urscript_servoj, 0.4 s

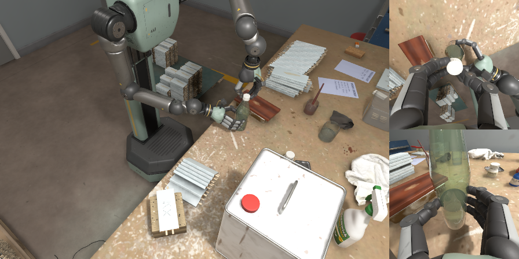R joints -3 -2 -7 102 -25 -25 92, 621 -29 68, 82 50 -27, 52 -85 0, 47, tips 0 -34 143, 23 31 147, 0 31 146, -23 30 146. L joints 112 -6 -121 60 -72 35 -147, 619 -19 218, 1 1 -100, -54 -84 -1, 17, tips 0 18 144, 23 -16 146, 0 -17 146, -23 -84 143. Torso joints 761. Camera 910 -822 938, -37 53 -76, 81 58 1
servoj([-0.0575, -0.0295, -0.1281, 1.7834, -0.4338, -0.4347, 1.6048]) # right
rq_move(160) # right
set_thumb([0.000, -0.034, 0.143]) # right
set_index([0.023, 0.031, 0.147]) # right
set_middle([0.000, 0.031, 0.146]) # right
set_ring([-0.023, 0.030, 0.146]) # right
servoj([1.9574, -0.1029, -2.1092, 1.0514, -1.2546, 0.6047, -2.5706]) # left
rq_move(222) # left
set_thumb([0.000, 0.018, 0.144]) # left
set_index([0.023, -0.016, 0.146]) # left
set_middle([0.000, -0.017, 0.146]) # left
set_ring([-0.023, -0.084, 0.143]) # left
set_torso([0.761])

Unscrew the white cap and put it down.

servoj([-0.0598, -0.0320, -0.1301, 1.7855, -0.4252, -0.4366, 1.5979]) # right
rq_move(190) # right
set_thumb([0.000, -0.007, 0.135]) # right
set_index([0.023, 0.015, 0.142]) # right
set_middle([0.000, 0.014, 0.142]) # right
set_ring([-0.023, 0.014, 0.142]) # right
servoj([1.9594, -0.1022, -2.1014, 1.0600, -1.2509, 0.5991, -2.2483]) # left
rq_move(255) # left
set_thumb([0.000, -0.012, 0.127]) # left
set_index([0.023, 0.009, 0.134]) # left
set_middle([0.000, 0.009, 0.134]) # left
set_ring([-0.023, -0.089, 0.140]) # left
